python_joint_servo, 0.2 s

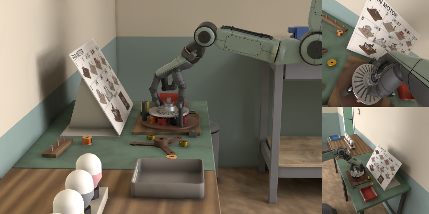R joints 9 -1 103 -8 -67 13, 568 -88 86, 0 0 -100, 93 -37 0, 53, tips 20 20 149, 31 92 150, 8 92 150, -13 48 79. Torso joints 772. Base. Camera 529 1663 511, 4 -97 -25, -100 -4 -1
arm.servo_j([0.164, -0.015, 1.804, -0.141, -1.162, 0.229])
arm.gripper.move(0.053)
arm.move_thumb(0.020, 0.020, 0.149)
arm.move_index(0.031, 0.092, 0.150)
arm.move_middle(0.008, 0.092, 0.150)
arm.move_ring(-0.013, 0.048, 0.079)
torso.move(0.772)
base.move(0.000, 0.000, 0.000)

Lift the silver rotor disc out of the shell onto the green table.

arm.servo_j([0.162, -0.019, 1.786, -0.146, -1.138, 0.235])
arm.gripper.move(0.054)
